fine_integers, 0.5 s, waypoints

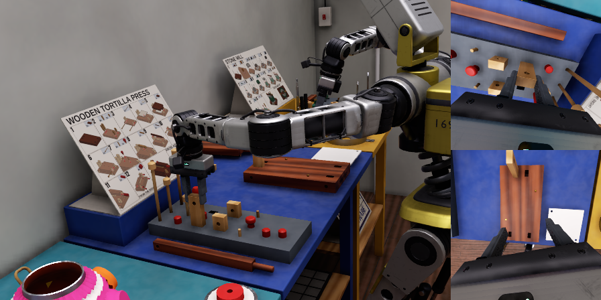R 385 -47 233, 29 17 -94, 50 -87 -1, 79. L 423 485 117, 0 1 -100, 97 25 0, 35. Base. Camera -461 1233 643, 67 -67 -33, -72 -69 -9
38521,-4680,23296,-29029,-7789,-5015,7919,42336,48519,11743,-19231,-24748,-51,3532,0,0,0

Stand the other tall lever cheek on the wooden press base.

38542,-4690,23267,-29029,-7789,-5015,7919,42324,48462,14911,-19286,-24707,-55,2535,-1,-1,1
